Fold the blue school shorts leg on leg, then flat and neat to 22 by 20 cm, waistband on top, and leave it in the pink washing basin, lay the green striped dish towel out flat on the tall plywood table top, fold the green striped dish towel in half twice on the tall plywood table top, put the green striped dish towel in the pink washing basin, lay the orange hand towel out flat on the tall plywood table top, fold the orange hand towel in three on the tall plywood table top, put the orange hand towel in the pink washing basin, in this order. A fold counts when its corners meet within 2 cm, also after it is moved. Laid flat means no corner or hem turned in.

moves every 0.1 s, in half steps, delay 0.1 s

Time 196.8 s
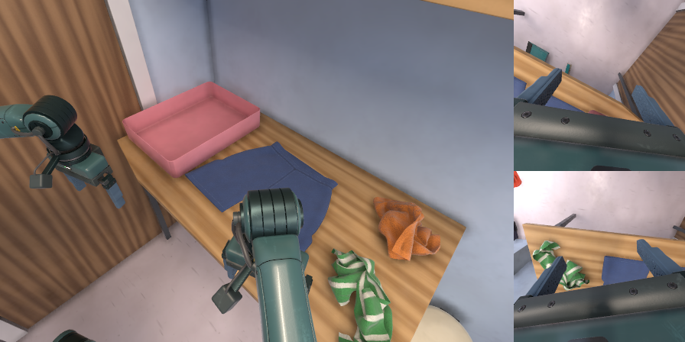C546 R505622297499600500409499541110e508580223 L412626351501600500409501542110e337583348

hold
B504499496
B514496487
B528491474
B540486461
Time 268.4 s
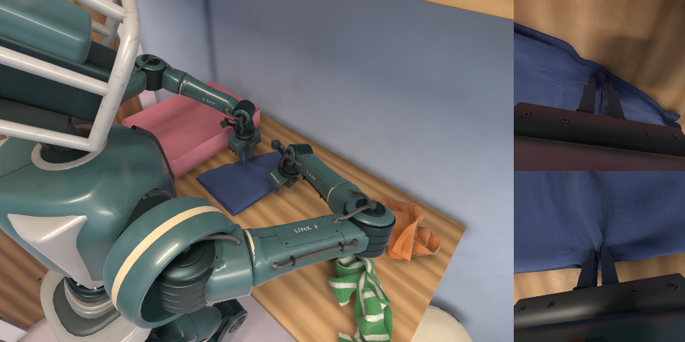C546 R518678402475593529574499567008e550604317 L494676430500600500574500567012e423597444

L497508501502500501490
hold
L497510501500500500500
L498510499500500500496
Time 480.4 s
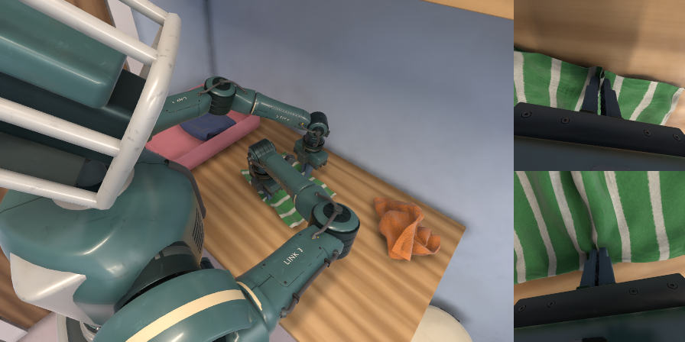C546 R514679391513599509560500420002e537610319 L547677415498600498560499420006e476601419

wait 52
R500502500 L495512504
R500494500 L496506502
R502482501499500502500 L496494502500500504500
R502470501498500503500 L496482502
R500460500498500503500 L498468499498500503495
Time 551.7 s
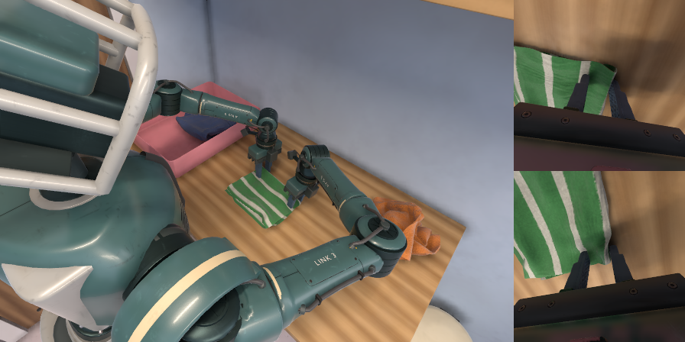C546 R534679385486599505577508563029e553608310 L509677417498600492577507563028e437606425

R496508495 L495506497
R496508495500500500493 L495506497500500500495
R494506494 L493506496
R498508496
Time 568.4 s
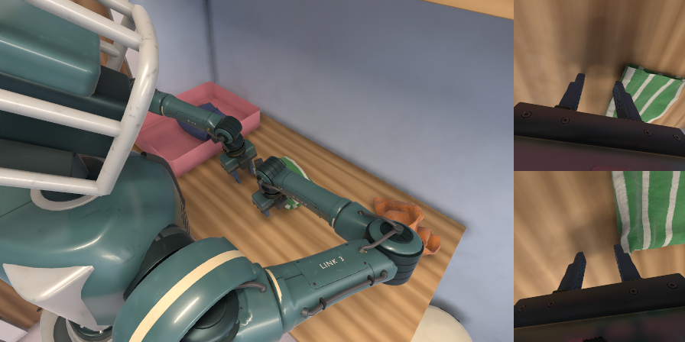C546 R516672375507598519579483559045e556603305 L494671408518598506580482558045e414609431

R497480501494500510500 L498480499495500509500
R500474500495500509500 L499474502496500507500
R502466501496500507500 L502468501496500507500
R504462500494500506500 L503462502495500509500
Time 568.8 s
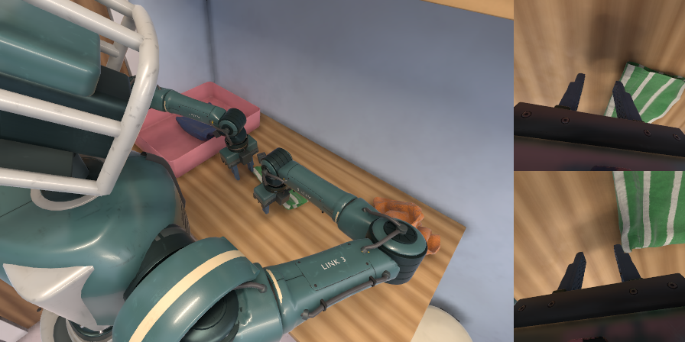C546 R516667375500599515580491559045e557601305 L494666408512599502581489558045e416607431

R503456502494500506500 L505454503495500509500
R505452503496500507500 L505452503496500507500
R505458503497500505500 L505458503497500505500e511472502
R505470503498500503500 L505472503
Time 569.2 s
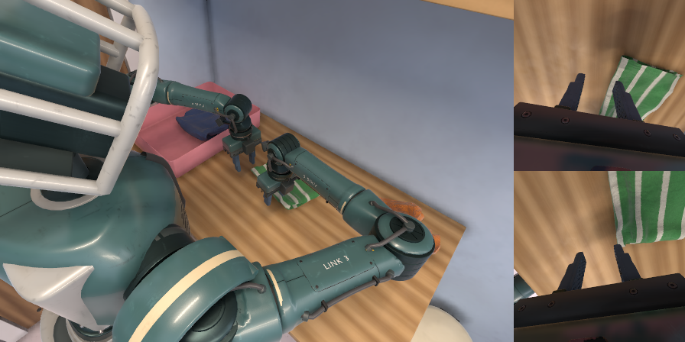C546 R517658375496599512581496559045e557597304 L495656408507600499581495558045e419602432

L503484502499500502500
R500496500 L500496500
hold
hold
L512502507495498497500
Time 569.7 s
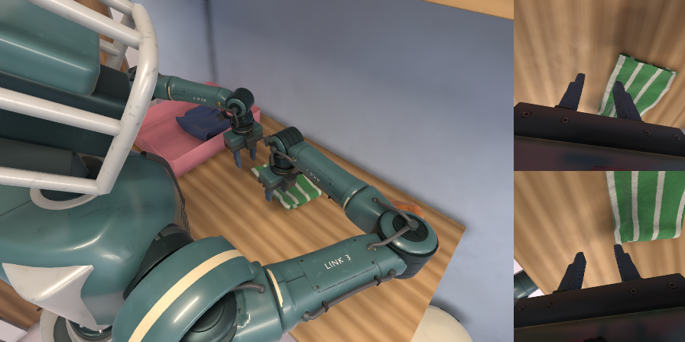C546 R517656375495599512581497559045e557596304 L495654409506600498581496558045e419600432

L525504517489498491500
L540506526482496487500
L551508531475496483500
L560510532472496481500
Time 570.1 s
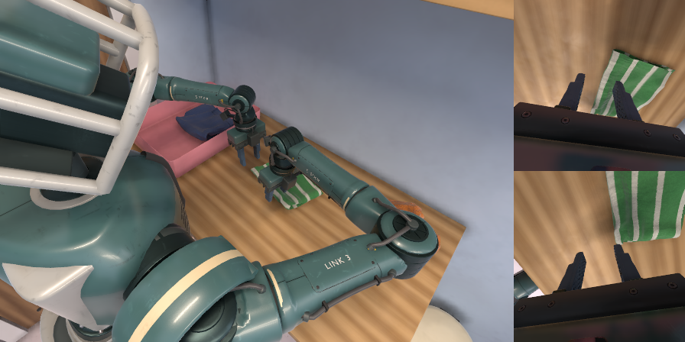C546 R517656375495599512581497559045e557596304 L501655413513599489580497561045e420603431

L562514533471494478500
L562514528469494477500
L558516523469494477500
L557518518472496476500
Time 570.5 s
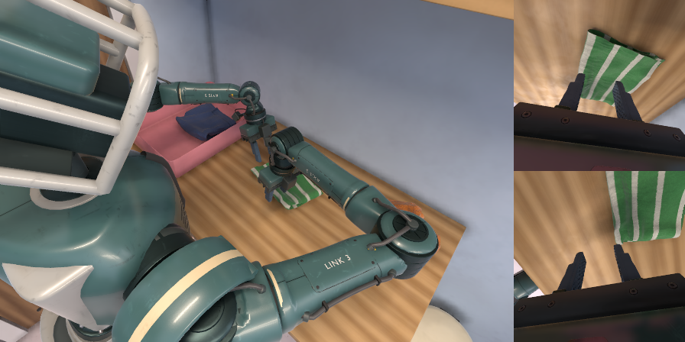C546 R517656375495599512581497559045e557596304 L514658419528590468577499564045e424610429

L556522515472496476500
L558524509472494476500
L557526506473494475500
L554526504473496475500
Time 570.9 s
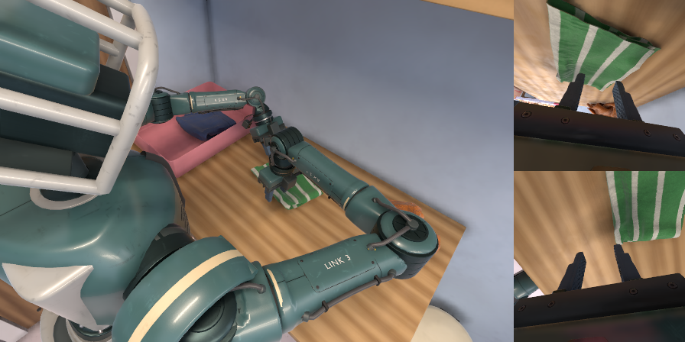C546 R517656375495599512581497559045e557596304 L526662421544576452574499567045e432618424

L548526501476496478500
L536522498481496484500
L524514498487496487500
L512508500
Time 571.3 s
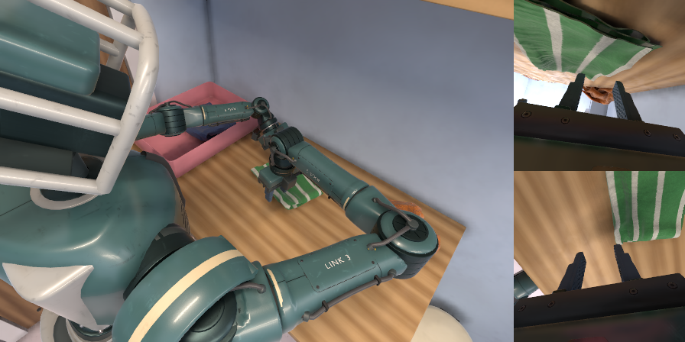C546 R517656375495599512581497559045e557596304 L535667421555560442573500569045e440623417

hold
hold
hold
R503502502499504502500
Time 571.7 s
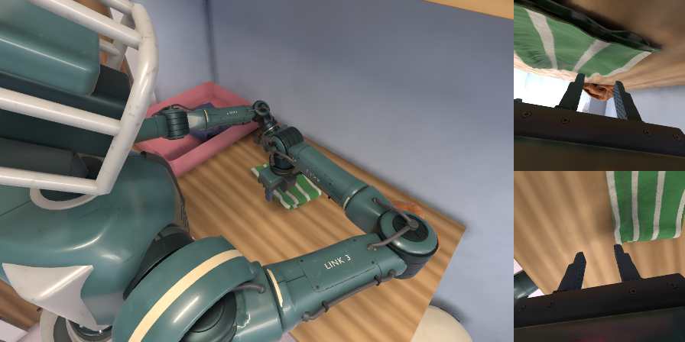C546 R517656375495599512581497559045e557596304 L536668421557557441572500569045e441623417

R505504503499510502500
R509504505499516502500
R510506506499522502500 L500500500
R514506508498528503500
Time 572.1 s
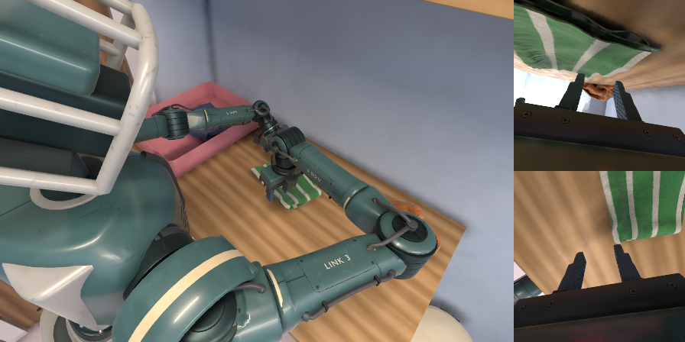C546 R519657376495599511587499550045e557597305 L536668421557558441572500569045e441623417

R515508509498532503500
R519508511498536503500
R518510513498538503500
R520510514498540503500
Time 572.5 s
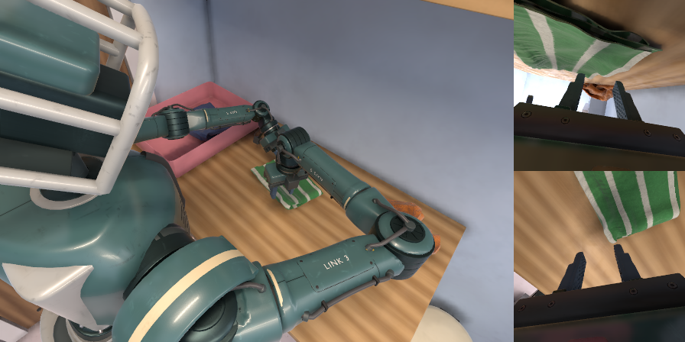C546 R522658379495599510596502526045e557598305 L536668421557558441572500569045e441623417

R521510512498540503500
R521508512498540503500
R519508511498540503500
R519510511498540503500
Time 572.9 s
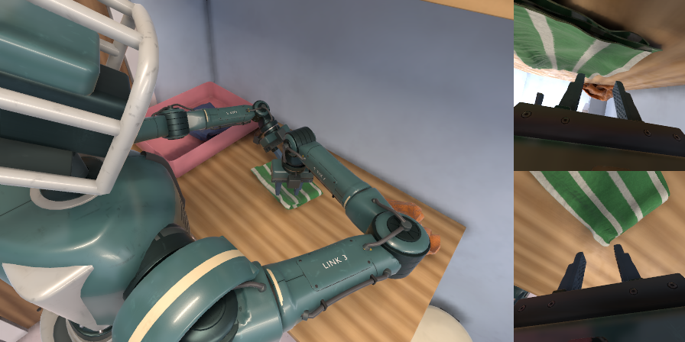C546 R526660381496599510600505497045e556600306 L536668421557558441572500569045e441623417

R521510512498538503500
R521510512500538504500
R521508512500540504500
R521510512497540505500
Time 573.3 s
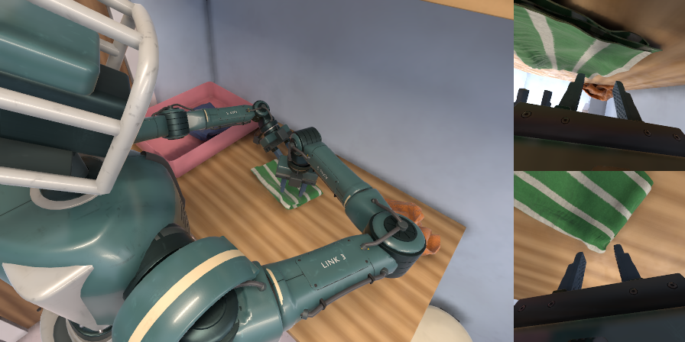C546 R531663384496599510595507468045e556601307 L536668421557558441572500569045e441623417

R518510513497538505500
R519510511498540503500
R521508512498540503500
R521510512498540503500e497498505
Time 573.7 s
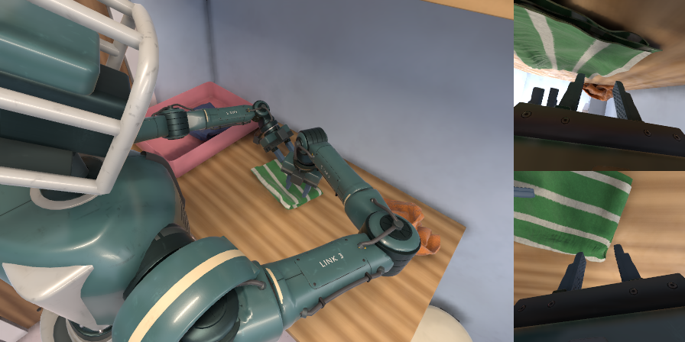C546 R535665386495599509581509442045e555603308 L536668421557558441572500569045e441623417

R519510511498538503500
R519508511498536503500
R517508510498534503500
R515508509498530503500
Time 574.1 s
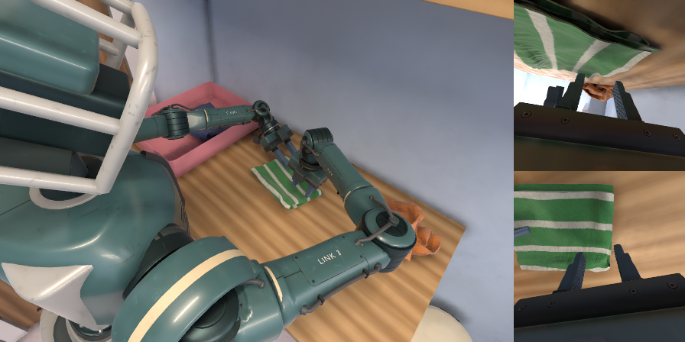C546 R539667388495600509562510422045e554603310 L536668421557558441572500569045e441623417

R512506507499524502500
R509504505499518502500
R507504504499514502500
hold
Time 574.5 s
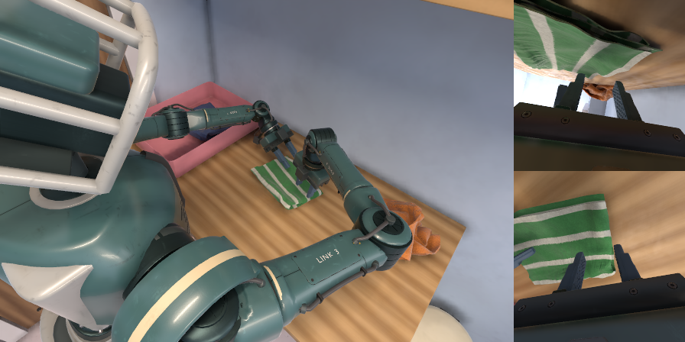C546 R541668390495600508550510414045e553604311 L536668421557558441572500569045e441623417

hold
hold
R500508500
R500518500
R500524500501500498500
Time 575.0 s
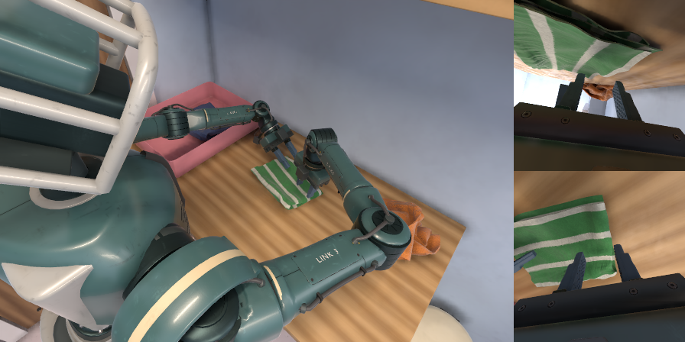C546 R541669390495600508549510414045e553605311 L536668421557558441572500569045e441623417

R499524502503500499500
R499524502
R500524500
R500522500
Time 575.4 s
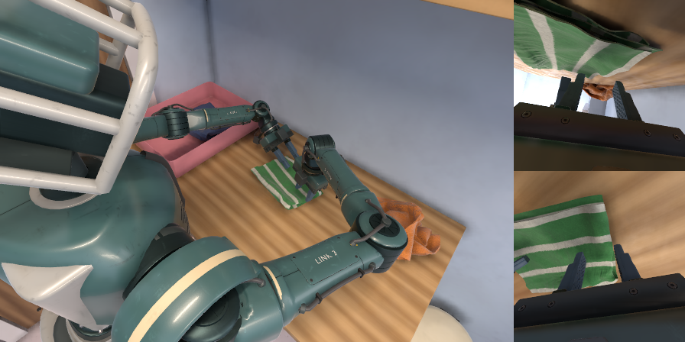C546 R541674390495599509549510414045e553607311 L536668421557558441572500569045e441623417

R500520500
R500514500
hold
hold
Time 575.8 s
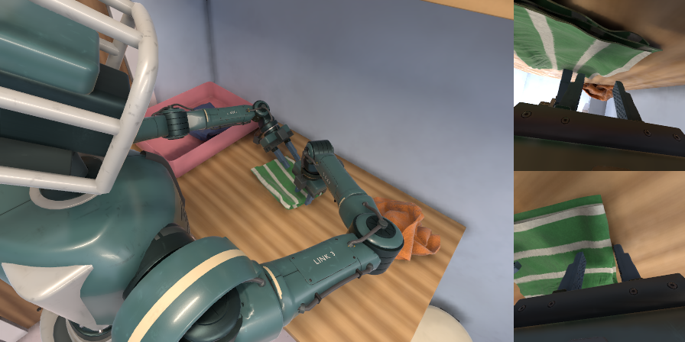C546 R541678390495599509549511414045e552609311 L536668421557558441572500569045e441623417

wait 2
R500504500
R500506500
R500508500
R501506503500500500496
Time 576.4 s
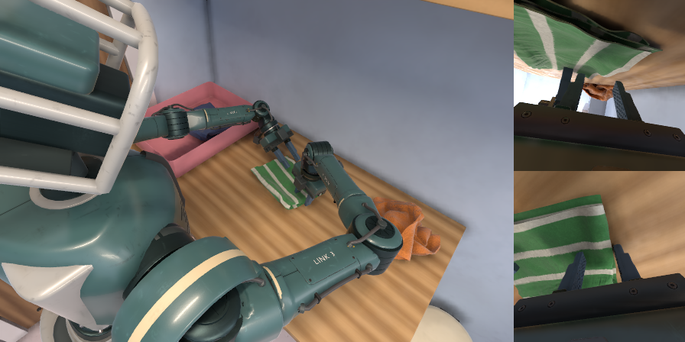C546 R541679390495599509549511414045e552609312 L536668421557558441572500569045e441623417

R498506503
R496504507500500500492
R496504507
R495504509502500501496
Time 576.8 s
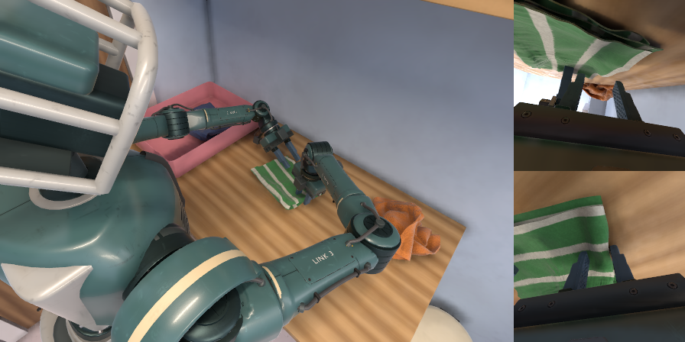C546 R541679390495600509549510413034e551609313 L536668421557558441572500569045e441623417

R495504509
R495504509502500501493
R492504509
R494504506502500501495
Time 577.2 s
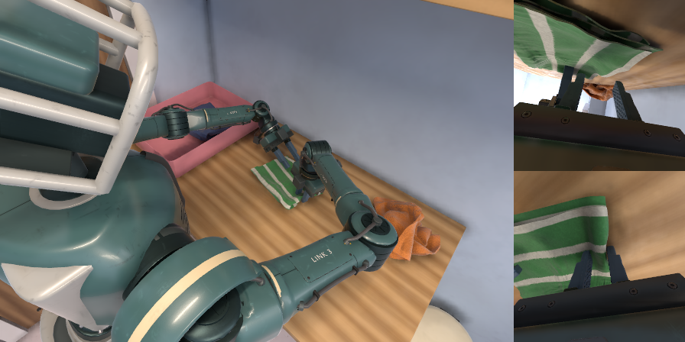C546 R540679392495599509549510414024e551609314 L536668421557558441572500569045e441623417

R496504507
R498504503
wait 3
R499504502500500500490
R498504503500500500490
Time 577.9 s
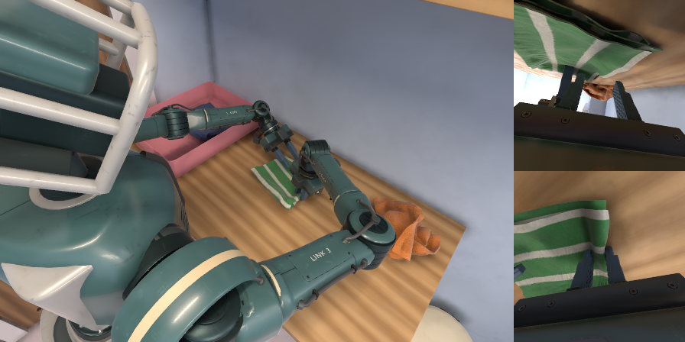C546 R540679393495599510549511414020e550610314 L536668421557558441572500569045e441623417

R497504505
R498506503498500499497
R497506505498500499495
R497504505500500500495
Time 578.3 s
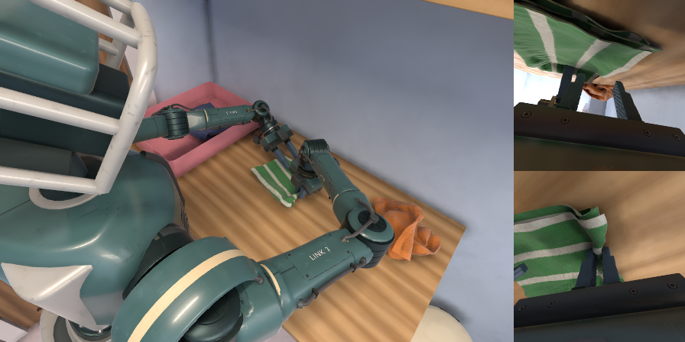C546 R539679394495599510549511414011e550610316 L536668421557558441572500569045e441623417

R498504503500500500495
hold
R497506501
hold
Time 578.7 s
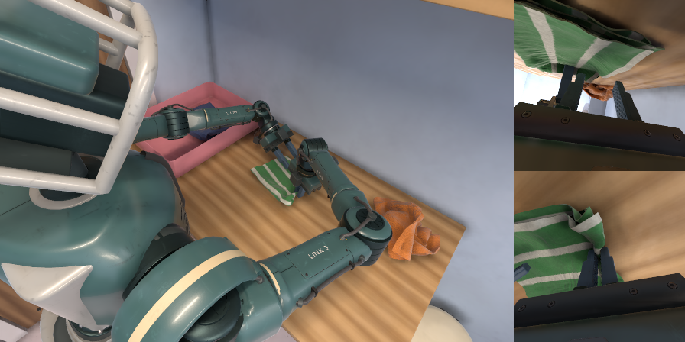C546 R539679394495599510549511414007e549610316 L536668421557558441572500569045e441623417

hold
hold
R500500500
hold
R500498500
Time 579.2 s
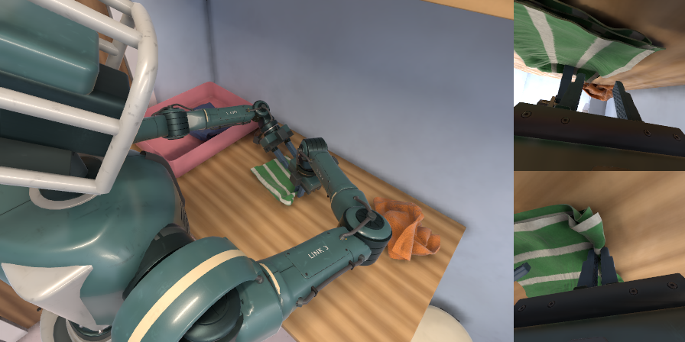C546 R539679395495599510549511414007e549609316 L536668421557558441572500569045e441623417

hold
R500498500
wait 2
R501492498
R501482498498500499500
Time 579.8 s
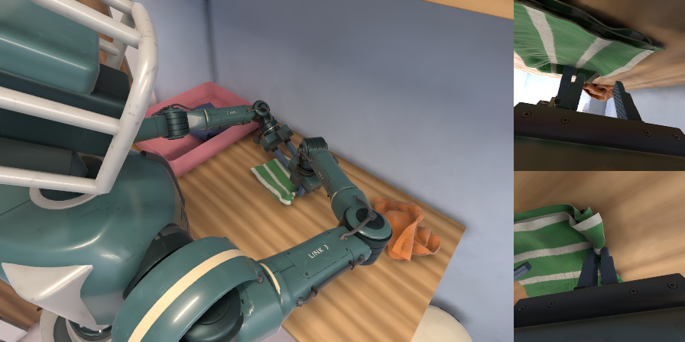C546 R539678395495599510549511414007e550609316 L536668421557558441572500569045e441623417

R501472498497500498500
R500466496494500499500
R500462496494500499500
R502460497495500497500
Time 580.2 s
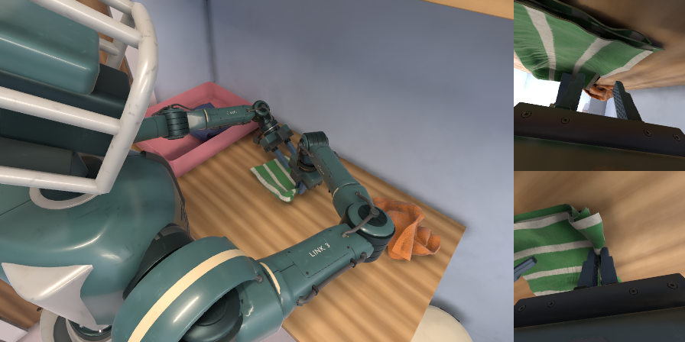C546 R539672394496600507549508413007e550605317 L536668421557558441572500569045e441623417

R502462497495500497500
R502462497495500497500
R500462496493500496500
R501462498493500496500
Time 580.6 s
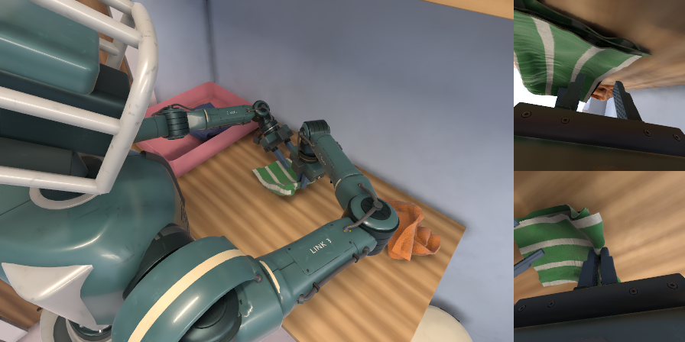C546 R539664393499600503549503413007e550601318 L536668421557558441572500569045e441623417

R501470498
R501478498497500501500
hold
R500498500498500499500
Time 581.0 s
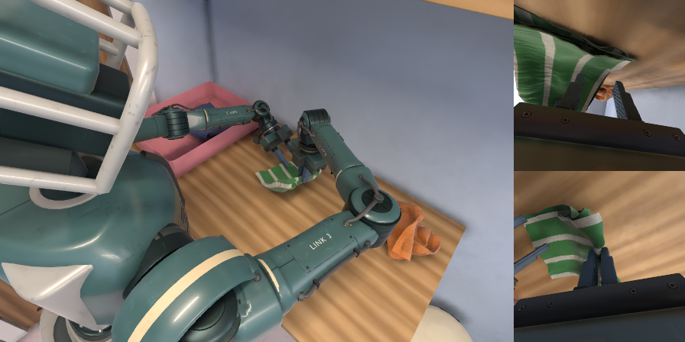C546 R540658393499600500549500413007e550598319 L536668421557558441572500569045e441623417

R500500500
hold
hold
R500490500
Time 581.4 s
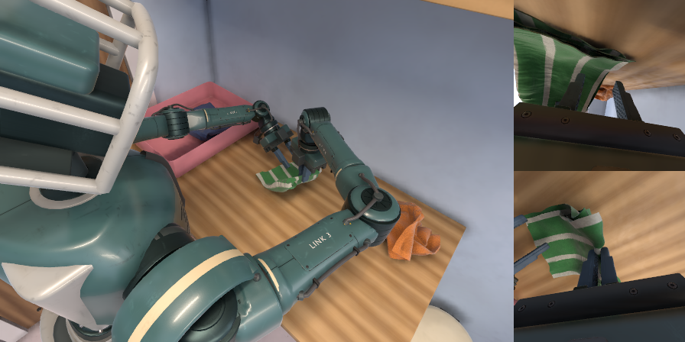C546 R539658393500600500549500413007e550598319 L536668421557558441572500569045e441623417

R500480500
R500466500
R500460500
R499456502
